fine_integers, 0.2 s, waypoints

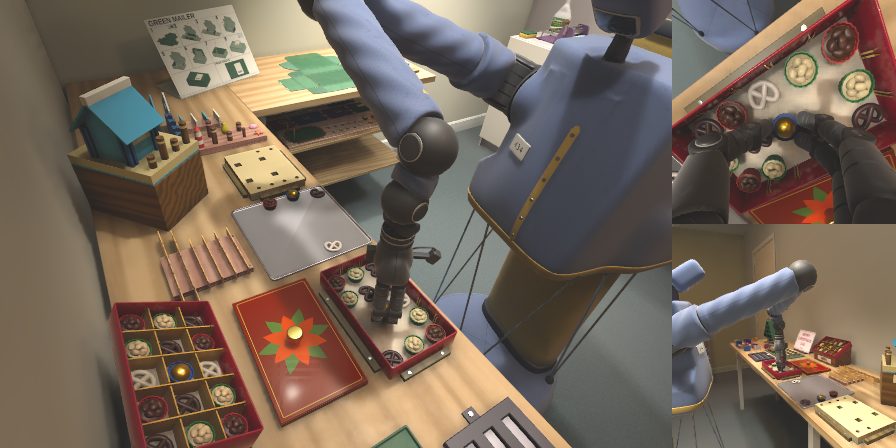R 574 154 30, 0 0 -100, 39 92 0, 29, tips 0 -27 176, 15 25 178, -15 25 177. Base. Camera 855 599 674, -26 -71 -65, -95 31 5
57430,15432,3043,6268,30740,-44,2918,0,-2680,17649,1517,2518,17821,-1517,2458,17726,0,0,0

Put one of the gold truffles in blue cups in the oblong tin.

57447,15429,3055,6267,30741,-40,1469,0,-2480,17649,1517,2318,17821,-1517,2358,17726,5,2,-2
